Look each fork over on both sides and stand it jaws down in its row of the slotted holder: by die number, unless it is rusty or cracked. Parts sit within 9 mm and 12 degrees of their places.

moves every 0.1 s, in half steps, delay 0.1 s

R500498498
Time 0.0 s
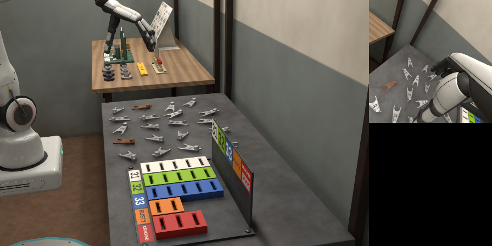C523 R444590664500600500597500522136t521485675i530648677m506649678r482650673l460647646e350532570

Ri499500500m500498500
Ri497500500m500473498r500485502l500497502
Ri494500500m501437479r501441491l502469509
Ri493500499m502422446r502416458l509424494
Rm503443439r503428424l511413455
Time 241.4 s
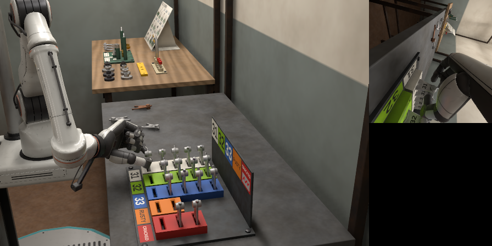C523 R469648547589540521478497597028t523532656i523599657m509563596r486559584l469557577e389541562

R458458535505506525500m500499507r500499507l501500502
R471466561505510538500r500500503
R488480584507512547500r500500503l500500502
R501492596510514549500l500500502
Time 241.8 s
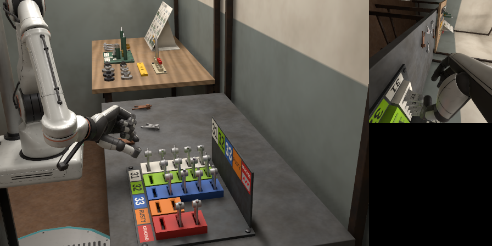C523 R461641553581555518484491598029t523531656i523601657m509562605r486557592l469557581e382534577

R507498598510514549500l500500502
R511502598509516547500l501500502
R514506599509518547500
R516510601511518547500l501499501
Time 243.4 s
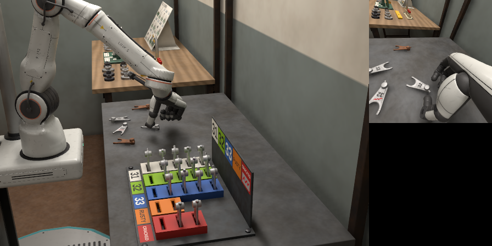C523 R469657633466592521552499585029t523531656i523601657m509562605r486557594l470555584e397535595

hold
hold
hold
hold
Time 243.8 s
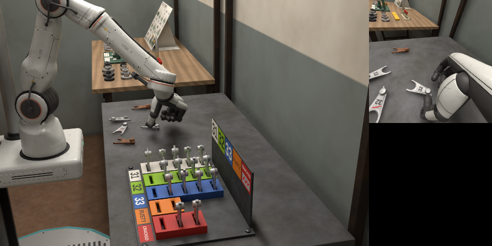C523 R469658635464591523554500584029t523531656i523601657m509562605r486557594l470555584e399536596

hold
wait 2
R494506501t501505498i501495499
R489516504
R485524507t501504499
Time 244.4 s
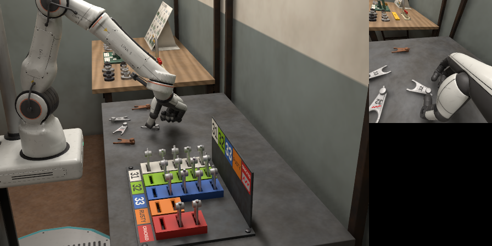C523 R469659636465591523554500584025t523533655i524599657m509562605r486557594l470555584e399536596

R487528507t501505500i501495500
R489524506i500495500
R493516504
Rt500502500i500495500
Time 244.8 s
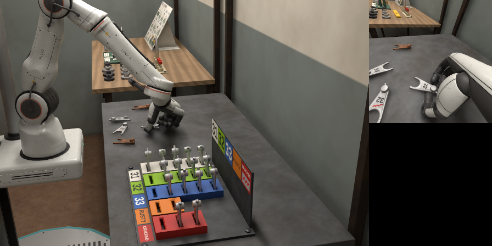C523 R467664637465591523554500584017t524539655i524593656m509562605r486557594l470555584e401536596

Rt500502500i501495500
Rt500502500i501495500
Rt500503500i501495500
Rt500503500i500495500
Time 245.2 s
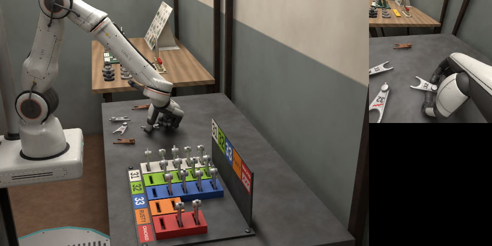C523 R466665637465591523554499584012t524541655i525588657m509562605r486557594l470555584e401537596

Rt500504500i500495500
Rt500499500i500499500
Rt501504498i501496498m500500498r500500498l500500499
Rt501508496i502492495m500500495r500500496l501500496
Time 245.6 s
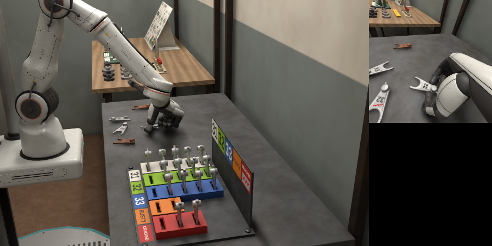C523 R466665637465591523554499584010t524542655i525585657m509562605r486557594l470555584e401537596

Rt501511495i502490494r500500496
Rt501510496m500500495r500500496l501501496
Rt501511497i501489496m500500496r500500496l501501496
Rm500500496r500500496
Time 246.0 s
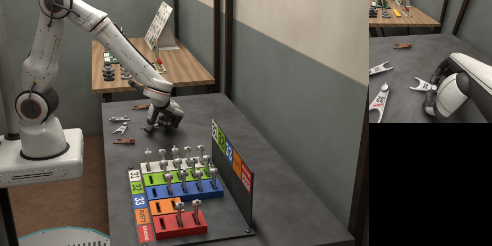C523 R466665637465591523554499584007t525544653i526584655m509562599r486557589l470556580e401537596

Rm500500496r500501496l500501497
Rt501511496m500500496r500501496l500501497
R499488494501496494500m500500496r500501496l500501497
R499474484499494486500m500500496r500501496l500501497
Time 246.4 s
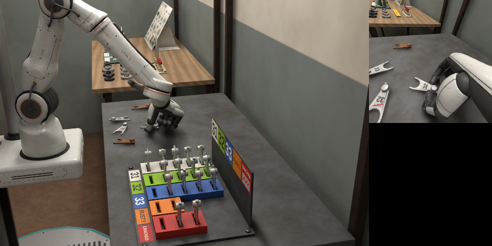C523 R466665637465591523554499584007t524544654i525584657m509562594r486557584l470557576e401537596

R498458468498490470500
R497448454498486458500m500501497r499502498l500501498
R497446444496484452500
R500450437494484450500m500502499r499502499l500501499
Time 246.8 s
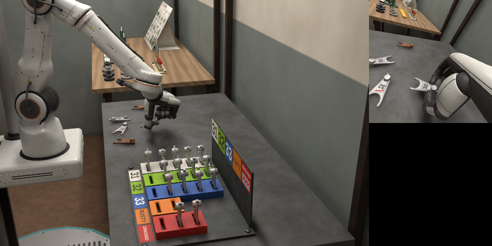C523 R467656629487597520545488589007t524545654i525584657m509562590r486559581l469559573e389533596

R501454433490484451500
R500458431490486449500r500502499
R500460429490486449500
R500462427488488451500
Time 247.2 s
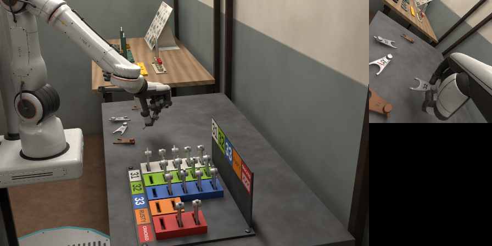C523 R469646615524596515528478594008t524545654i525584657m509564589r486560580l469559572e371531598

R499464425488488451500
R500468427488488451500
R502472428488490449500
R504474430488490449500
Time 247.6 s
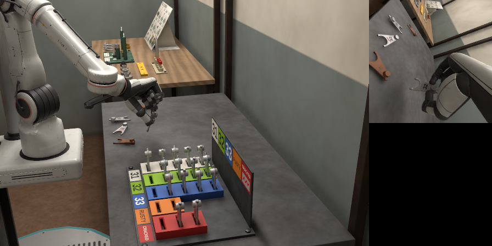C523 R471637599558581512510478597008t524544654i525584657m509564589r486561580l469559572e363532603

R505476434490490451500
R507476433490490449500
R507478435487490447500
R507480435486492450500
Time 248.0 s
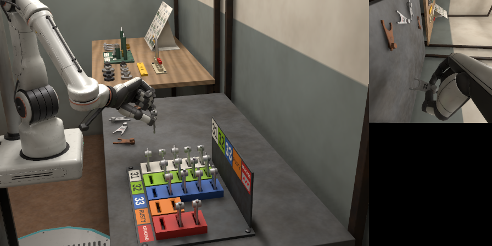C523 R473630584584553513495484599008t524545654i525584657m509564589r486561580l469559572e368531601

R506486436486492452500
R504488438487492454500
R501490453489496464500
R498490472492500479500
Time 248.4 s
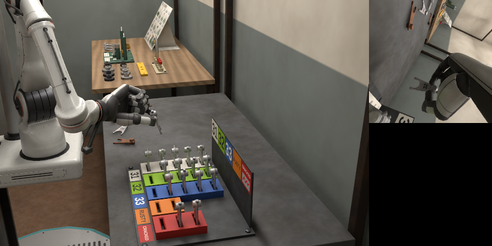C523 R474625571597521515485497599008t524545654i525584657m509564589r486561580l469559572e377532589

R500494488494502491500
hold
hold
hold
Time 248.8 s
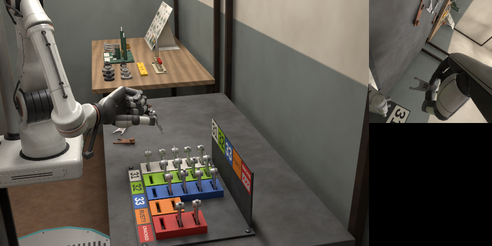C523 R474624569598515514485502599008t524545654i525584657m509564589r486561580l469559572e379532586

hold
hold
R499494484500500502500
R499488465501498506500
R498482437501498514500
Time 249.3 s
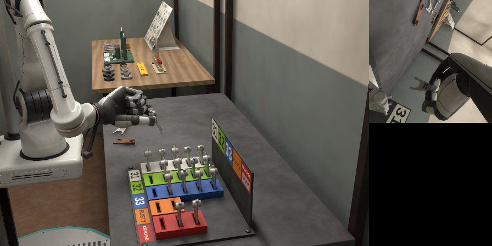C523 R474623566598516514485501599008t524545654i525584657m509564589r486561580l469559572e379533586

R499478414499496525500
R498484400498496529500
R501496394498496531500
R500516398500496533500
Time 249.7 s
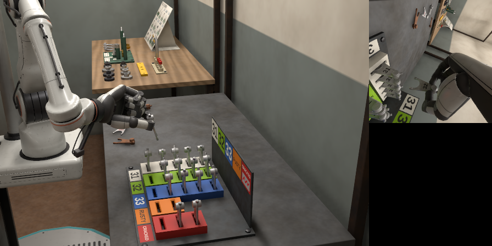C523 R473621548592534517482499598008t524545654i525584657m509564589r486561580l469559572e381534580

R502536408500496533500
R502562430499498525500
R502578451497500517500
R499566476498502509500
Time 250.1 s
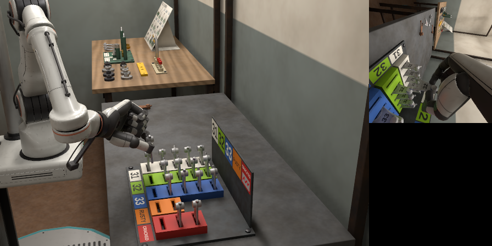C523 R473632530583552521479494598008t524545654i525584657m509564589r486561580l469559572e389540564

R498544492
R498522502
hold
hold
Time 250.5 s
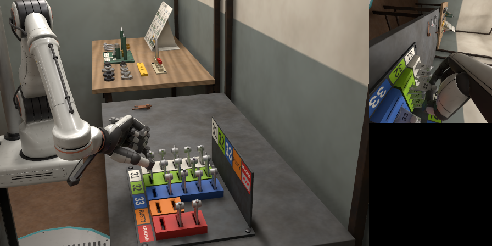C523 R473641527582554520480494598008t524545654i525584657m509564589r486561580l469559572e392544557

hold
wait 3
R501498504
hold
hold
